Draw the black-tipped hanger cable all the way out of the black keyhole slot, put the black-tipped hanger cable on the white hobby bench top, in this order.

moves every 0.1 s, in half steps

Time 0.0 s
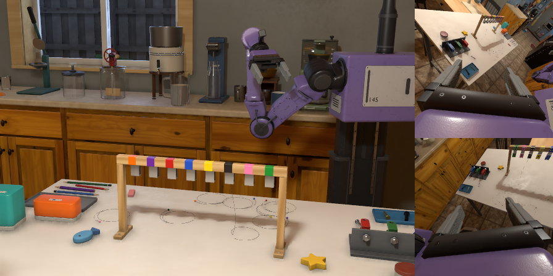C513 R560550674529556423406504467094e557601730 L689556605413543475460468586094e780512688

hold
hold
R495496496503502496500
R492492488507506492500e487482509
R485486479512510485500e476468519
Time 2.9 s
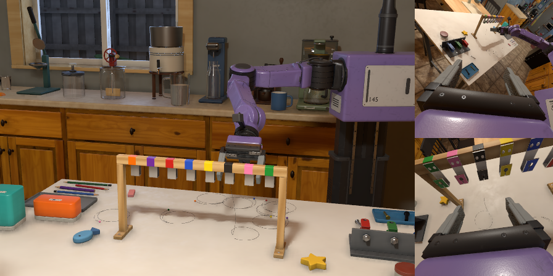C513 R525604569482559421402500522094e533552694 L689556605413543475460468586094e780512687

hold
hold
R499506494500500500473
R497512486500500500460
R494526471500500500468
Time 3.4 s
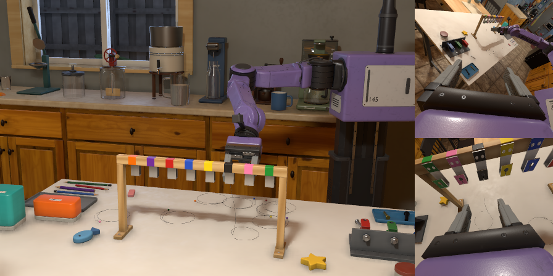C513 R525605568482559421402500522054e534552693 L689556605413543475460468586094e780512687

R491536460500500500481
R489546447
R487550444
R490544449
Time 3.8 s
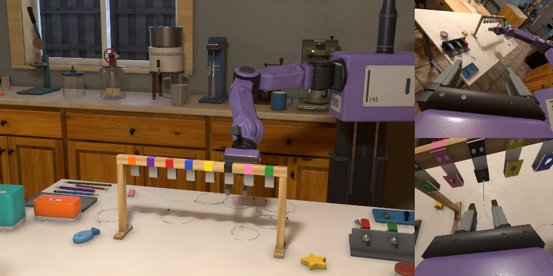C513 R523612560483559421402500522035e537554683 L689556605413543475460468586094e780512687

R491534460
R493522472
R494512485
R498506492
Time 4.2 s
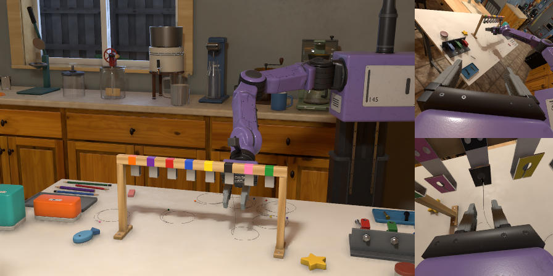C513 R522617554483559421402500522035e541556676 L689556605413543475460468586094e780512687

hold
hold
R498500501500500500465
hold
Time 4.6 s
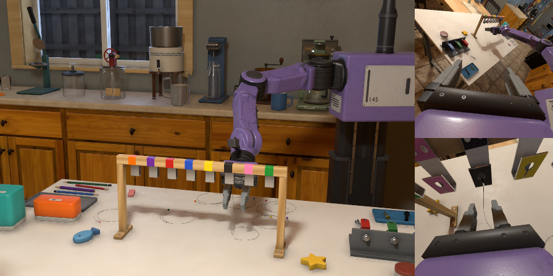C513 R522618553482559421402500522026e541556675 L689556605413543475460468586094e780512687

hold
hold
hold
hold
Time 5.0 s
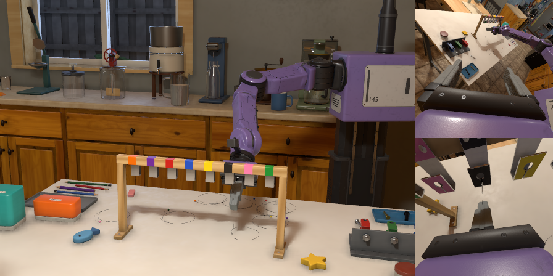C513 R521618553482559421402500522000e541556675 L689556605413543475460468586094e780512687

R500496504
R500492509502500499500
R498484519504500500500
R497480524
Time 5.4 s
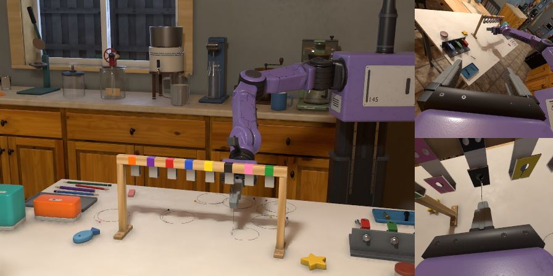C513 R521616555483560422402500522000e540555677 L689556605413543475460468586094e780512687

R495474530504500500500
R496472531506500499500
R499468530508500498500
R502468526508500498500
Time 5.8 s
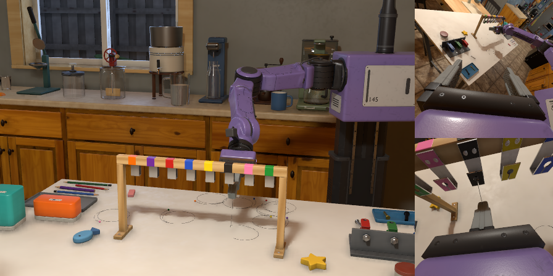C513 R520611560483562424402499522000e537553682 L689556605413543475460468586094e780512687

R504468525507498496500
R504472525506500499500
R507476526506500499500
R508484529506500499500
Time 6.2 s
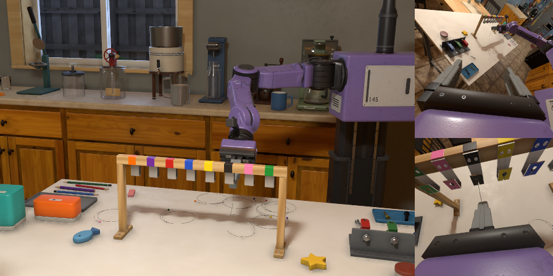C513 R521606565483565426402499522000e535552687 L689556605413543475460468586094e780512687

R508490537505500497500
R509494538504500498500
R508496534504500498500
R507500526
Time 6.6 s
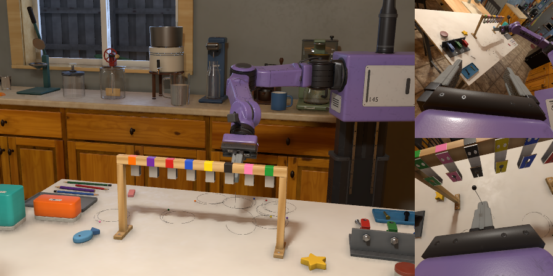C513 R523605571484568428402500522000e534551693 L689556605413543475460468586094e780512687

R505500513
hold
hold
hold
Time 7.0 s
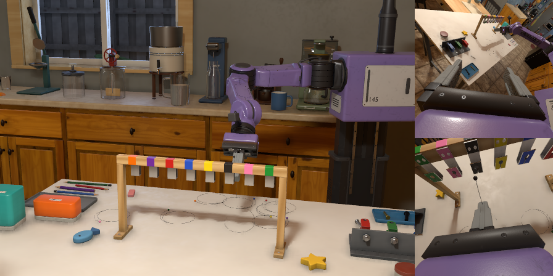C513 R523605573484568429402500522000e533551695 L689556605413543475460468586094e780512687

hold
hold
hold
hold
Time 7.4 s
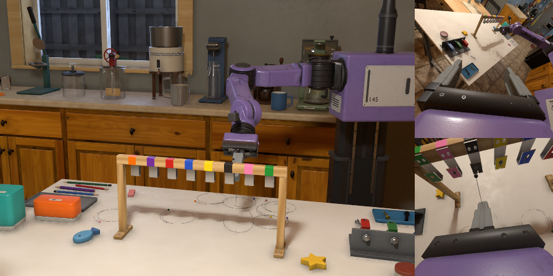C513 R523605573484568429402500522000e533551695 L689556605413543475460468586094e780512687

hold
hold
hold
hold
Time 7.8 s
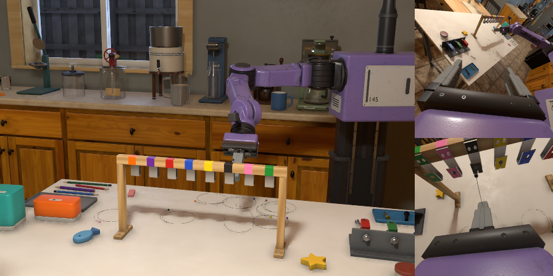C513 R523605573484568429402500522000e533551695 L689556605413543475460468586094e780512687

hold
hold
R491506500500502500500
R481516498500504500500
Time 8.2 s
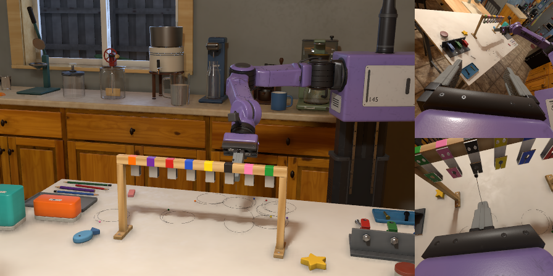C513 R523605573484568429402500522000e533551695 L689556605413543475460468586094e780512687

R462534497500510500500
R449548493498514501500
R430564491498518501500
R422572488496520502500
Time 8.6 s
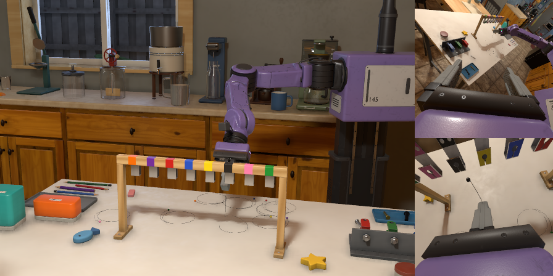C513 R515613572479568430404500529000e534552691 L689556605413543475460468586094e780512687

R422574488496520502500
R430570487496518502500e520526447
R440564484498514501500e524530447
R449562484499512503500
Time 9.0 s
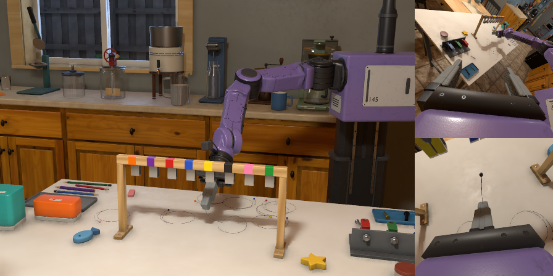C513 R502626569471567431408500539000e538556681 L689556605413543475460468586094e780512687

R459552485499510503500
R469544487
R477532490498504501500
R485520492498504501500
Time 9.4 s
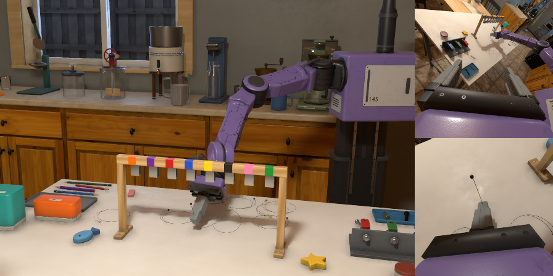C513 R496634566467566432410500543000e543561673 L689556605413543475460468586094e780512687

R491510496
hold
hold
hold
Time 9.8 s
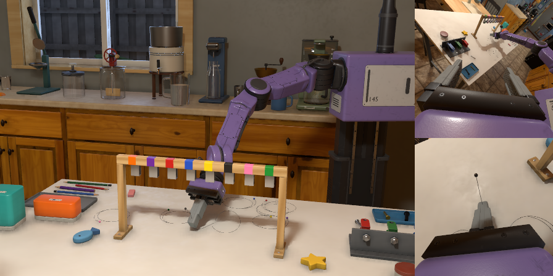C513 R494636566466566433410500545000e544562672 L689556605413543475460468586094e780512687

R500500500500500500540
R500500500500500500540
R500500500500500500540
R500500500500500500525
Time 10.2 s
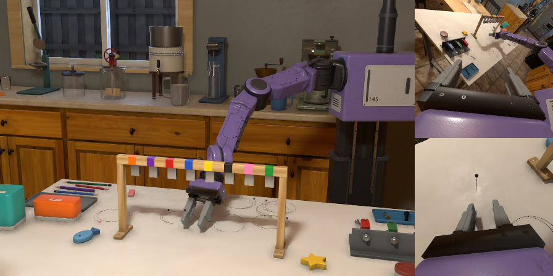C513 R494636566466566433410500545040e544562672 L689556605413543475460468586094e780512687

hold
hold
R501498502500500500529
R502494504
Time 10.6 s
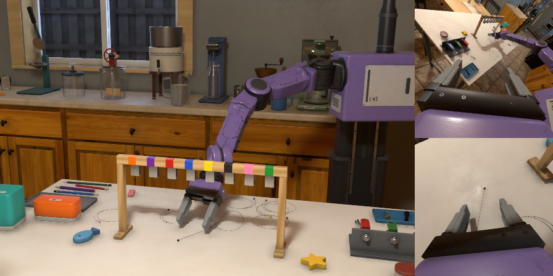C513 R494636566466566433410500545082e544562672 L689556605413543475460468586094e780512687

R504488507500500500512
R508476516
R512462528
R518446540
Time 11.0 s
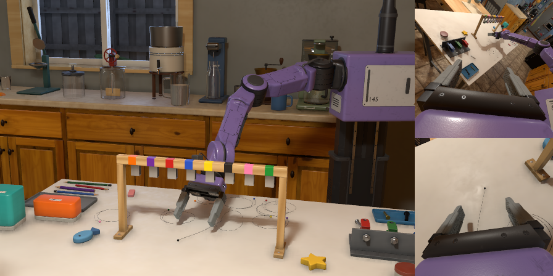C513 R496632568466566433411500545094e541559676 L689556605413543475460468586094e780512687

R526430550
R530418559
R535410563
R531414560497500499500
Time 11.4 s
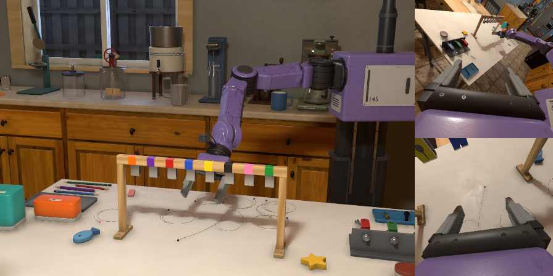C513 R500618578466565433411499545094e534553692 L689556605413543475460468586094e780512687

R529422552
R521442541
R515460528
R508478516
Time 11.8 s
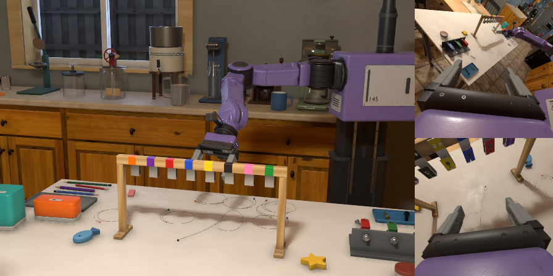C513 R504607586466564432411500545094e532551705 L689556605413543475460468586094e780512687

hold
hold
hold
hold
